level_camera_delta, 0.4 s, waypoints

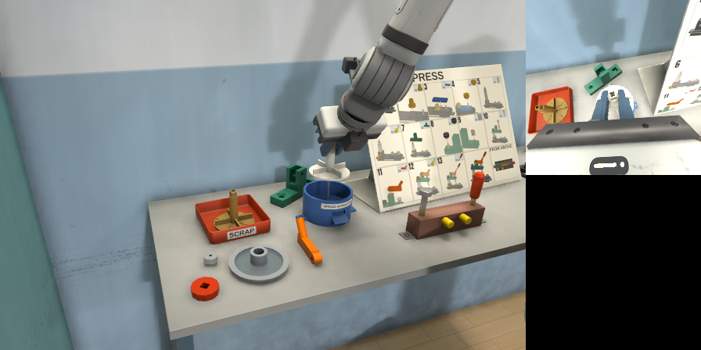R 132 262 717, -17 73 66, 97 0 25, 15. Camera 408, 0 40 91, 100 0 0

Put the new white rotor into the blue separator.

R501508499500500500494
